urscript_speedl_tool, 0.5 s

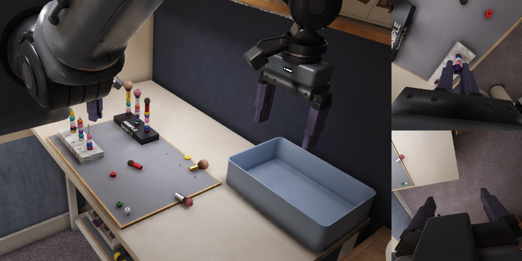R 176 307 573, 0 100 0, 63 0 -78, 94. L -292 622 1153, 0 100 0, -42 0 -91, 19. Base. Camera 792, 4 49 87, 100 -7 0

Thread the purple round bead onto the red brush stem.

speedl(in_tool([0.000, 0.000, 0.000, 0.00, 0.00, 0.00]), a=5) # right
rq_move(0) # right
speedl(in_tool([-0.043, 0.019, 0.000, -0.01, 0.00, -0.10]), a=5) # left
rq_move(213) # left
set_base([0.000, 0.000, 0.000])
